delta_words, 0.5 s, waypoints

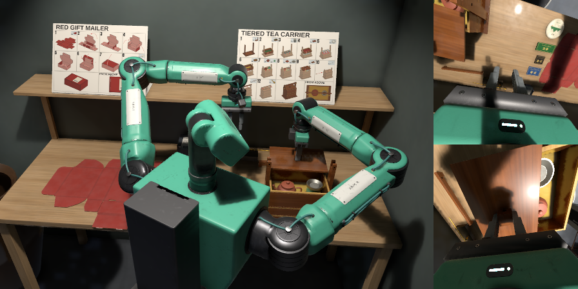R 329 838 1208, 0 100 1, -11 1 -99, 30. L 80 733 1251, 0 100 -1, -100 0 2, 30. Base. Camera 1868, 1 55 84, 100 -1 0

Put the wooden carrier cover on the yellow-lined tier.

R left 2 up 1 near 15 ccw 2 close 10 L right 0 B500500500
